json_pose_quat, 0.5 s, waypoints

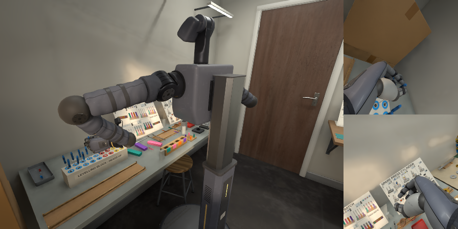R 459 -483 363, 46 78 -42, 86 -50 0, 5, tips 15 32 125, 15 61 125, 7 43 74, -10 40 66, -21 39 59. L 363 476 219, 98 15 -16, 16 -99 4, 0, tips 15 -37 124, 16 -57 126, 6 -44 72, -10 -41 64, -21 -40 57. Base. Camera -468 634 603, 72 -62 -32, -65 -76 1
{"right": {"position": [0.459, -0.483, 0.363], "rotation": [0.269, -0.731, -0.420, -0.465], "gripper": 0.005, "thumb": [0.015, 0.032, 0.125], "index": [0.015, 0.061, 0.125], "middle": [0.007, 0.043, 0.074], "ring": [-0.010, 0.040, 0.066], "little": [-0.021, 0.039, 0.059]}, "left": {"position": [0.363, 0.476, 0.219], "rotation": [0.039, -0.757, -0.073, -0.648], "gripper": 0.000, "thumb": [0.015, -0.037, 0.124], "index": [0.016, -0.057, 0.126], "middle": [0.006, -0.044, 0.072], "ring": [-0.010, -0.041, 0.064], "little": [-0.021, -0.040, 0.057]}, "base": [0.000, 0.000, 0.000]}

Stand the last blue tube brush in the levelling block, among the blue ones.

{"right": {"gripper": 0.006, "index": [0.015, 0.062, 0.125], "ring": [-0.010, 0.040, 0.065], "little": [-0.021, 0.039, 0.060]}, "left": {"position": [0.362, 0.477, 0.205], "rotation": [0.038, -0.756, -0.074, -0.649], "thumb": [0.015, -0.039, 0.124], "index": [0.017, -0.054, 0.125]}}
